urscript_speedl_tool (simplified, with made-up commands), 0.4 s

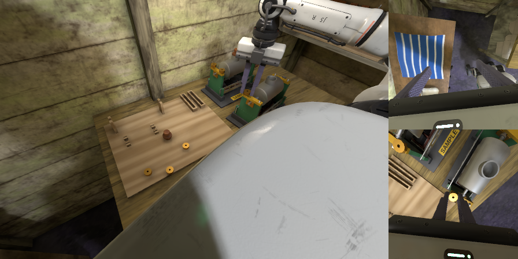R 196 361 489, 0 100 0, 90 0 -45, 25. L -561 230 -88, 0 100 0, 69 0 72, 128. Base. Head -46 50. Camera 524, 0 77 64, 100 0 0

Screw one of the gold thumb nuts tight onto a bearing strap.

right: speedl(in_tool([-0.001, 0.000, 0.000, -0.01, 0.00, 2.07]), a=5)
right: rq_move(212)
left: speedl(in_tool([0.000, 0.000, 0.000, 0.00, 0.00, 0.00]), a=5)
left: rq_move(0)
set_base([0.000, 0.000, 0.000])
set_head([0.00, 0.00])
